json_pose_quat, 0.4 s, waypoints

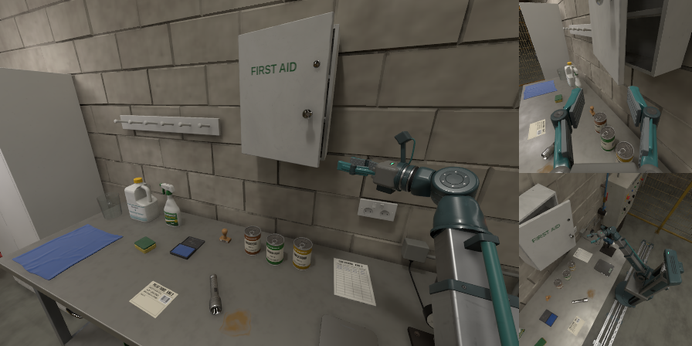R 659 172 553, 50 86 0, 86 -50 0, 57. Base. Head 22 19. Camera 41 204 723, 88 35 -33, 37 -93 0
{"arm": {"position": [0.659, 0.172, 0.553], "rotation": [0.352, -0.614, -0.351, -0.613], "gripper": 0.057}, "base": [0.000, 0.000, 0.000], "head": [0.378, 0.339]}

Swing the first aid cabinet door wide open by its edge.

{"arm": {"position": [0.733, 0.223, 0.550], "rotation": [0.418, -0.571, -0.417, -0.570], "gripper": 0.053}, "head": [0.381, 0.338]}
